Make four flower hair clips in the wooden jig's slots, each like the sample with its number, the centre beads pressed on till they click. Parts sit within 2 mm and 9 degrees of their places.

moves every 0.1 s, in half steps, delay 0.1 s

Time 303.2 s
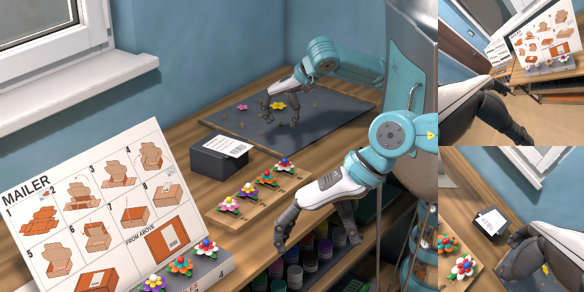C529 R532710649500600500415500553050t515514624i524579625m507579626e614686666 L534672471500600499600500502096t515512623i521394624m504394625e625610444

hold
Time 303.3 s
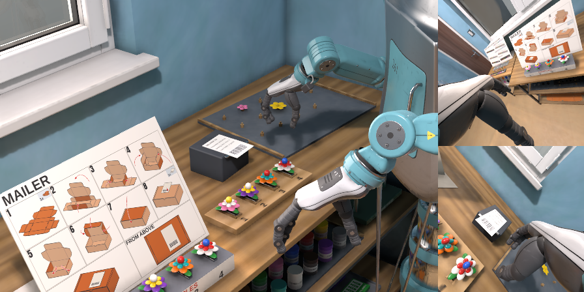C529 R532710649500600500415500553050t515514624i524579625m507579626e614686666 L534672471500600499600500502096t515512623i521394624m504394625e625610444

done
